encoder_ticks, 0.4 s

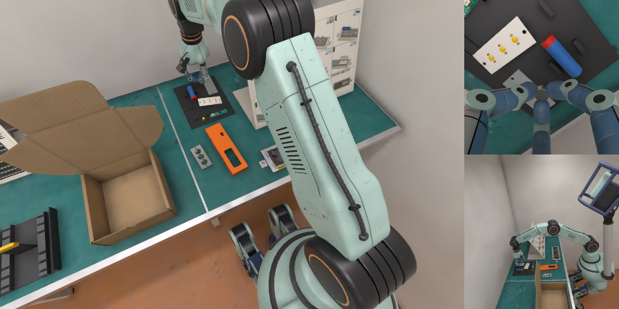R joints -4 41 61 -1 66 -11, 618 47 71, 1 0 -100, 97 26 1, 11, tips 0 -13 146, 12 7 146, -12 7 146. Torso joints 133. Base. Head -25 63. Camera 44 184 613, 41 -19 -89, -42 -91 0
1999,2516,2736,2038,2801,1928,11,0,-13,146,12,7,146,-12,7,146,133,0,0,2048,1766,2765

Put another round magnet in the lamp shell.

1990,2305,3084,2036,2667,1908,0,0,-11,145,9,5,145,-8,5,145,133,0,0,2048,1767,2764
